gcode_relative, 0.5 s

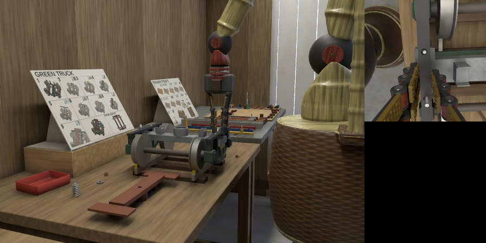R 371 -4 157, 0 0 -100, 100 -1 0, 17. Base. Camera 62 1103 364, 37 -92 -16, -93 -37 -1

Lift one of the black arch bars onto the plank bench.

G91 G1 X-1.2 Y-0.6 Z30.3 A0.0 B0.0 C0.0 S9.9
